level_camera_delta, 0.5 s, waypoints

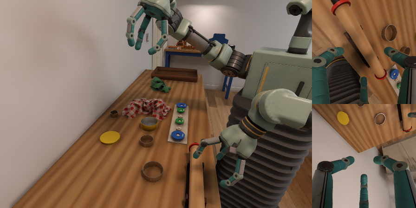R -42 71 504, -34 91 -24, 31 -13 -94, 51, tips 0 -33 146, 29 17 146, -29 17 147. L 188 393 371, -42 90 8, -89 -43 18, 101, tips 0 59 147, 50 -30 146, -50 -29 147. Base. Camera 513, 1 46 89, 100 -3 0

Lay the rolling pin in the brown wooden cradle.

R499500500500500500501t500500500i500500500m500500500 L503466500500500500501t500500500i500500499m500500500 B500500500
